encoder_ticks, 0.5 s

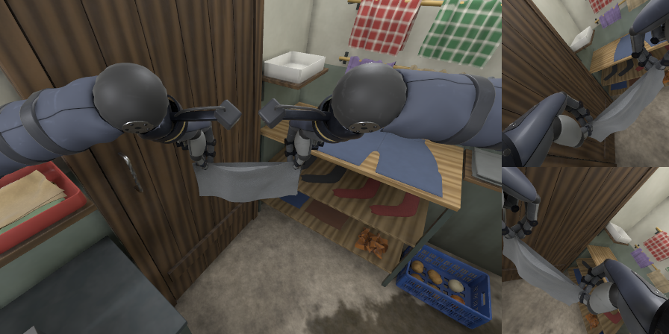R joints 110 42 -88 123 71 -82 76, 490 -93 438, 9 4 -100, 99 13 9, 1, tips 15 42 123, 23 58 125, 6 57 124, -10 43 56, -22 42 51. L joints 95 40 -71 123 65 -93 71, 490 94 437, 9 -3 -100, -99 14 -9, 0, tips 17 -42 122, 23 -57 125, 6 -56 124, -10 -43 56, -22 -42 51. Torso joints 801. Base. Head 0 40. Camera 135 -1 722, 77 0 -64, 0 -100 0
3296,2527,1051,3450,2850,1112,2914,1,15,42,123,23,58,125,6,57,124,-10,43,56,-22,42,51,3126,2506,1243,3452,2787,984,2854,0,17,-42,122,23,-57,125,6,-56,124,-10,-43,56,-22,-42,51,801,0,0,2048,2048,2502

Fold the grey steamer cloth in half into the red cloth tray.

3297,2525,1052,3451,2851,1110,2916,0,16,50,119,23,54,123,6,52,122,-10,43,55,-22,42,51,3126,2508,1244,3453,2788,984,2853,0,17,-49,119,22,-51,123,6,-53,123,-10,-42,56,-21,-41,51,801,0,0,2236,2049,2502
